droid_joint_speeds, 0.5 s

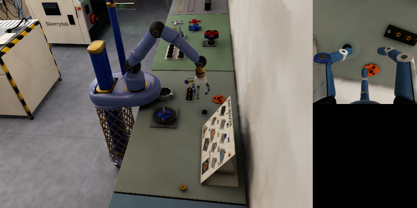R joints 10 31 4 105 -4 45 -80, 509 -53 110, -1 -1 -100, 23 97 -1, 68, tips 0 -42 144, 37 21 144, -37 21 144. Torso joints 586. Base. Camera 550 -1479 1249, -18 74 -65, 98 16 -9

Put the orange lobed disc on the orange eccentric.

[-0.35, 0.54, -0.15, -0.89, 0.12, 0.35, 0.90, 0.52, 0.000, 0.000, 0.000, 0.000, 0.000, 0.000, 0.000, 0.000, 0.000, 0.000, 0.000, 0.000, 0.000]
